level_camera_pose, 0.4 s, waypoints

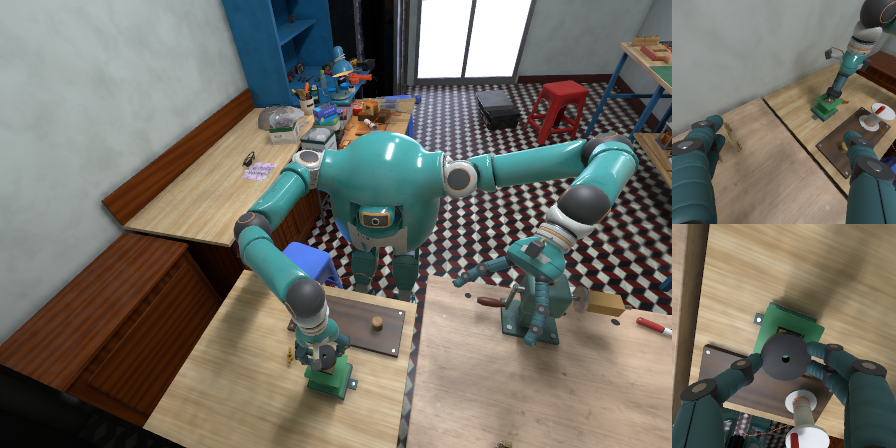R -113 705 309, 1 100 -1, -100 0 -9, 45, tips 0 -31 145, 12 32 146, -12 31 146. L 227 529 303, -68 58 -45, -55 1 83, 126, tips 0 75 146, 12 -74 147, -12 -74 147. Base. Camera 830, -8 68 73, 99 12 0
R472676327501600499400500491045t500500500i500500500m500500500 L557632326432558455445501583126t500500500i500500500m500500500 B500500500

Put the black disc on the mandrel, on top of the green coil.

R471677327501600499400501491031t500516496i500486497m500486497
